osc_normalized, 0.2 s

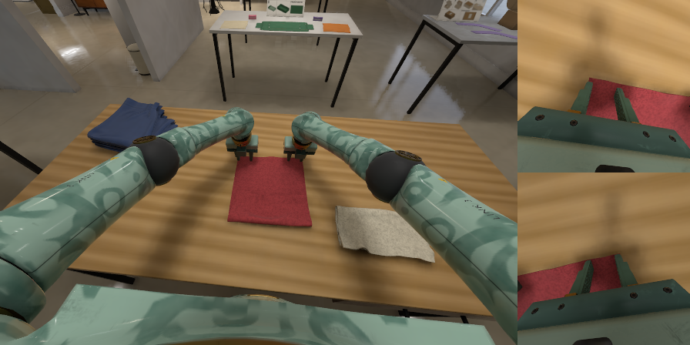R 633 -98 856, 24 1 -97, 3 -100 0, 40. L 620 105 856, 17 0 -98, 2 -100 0, 41. Base. Camera 120 6 1421, 60 5 -80, 8 -100 0

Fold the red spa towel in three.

[0.000, 0.000, 0.000, 0.000, 0.000, 0.000, 0.27, 0.000, 0.000, 0.000, 0.000, 0.000, 0.000, 0.26, 0.000, 0.000, 0.000]
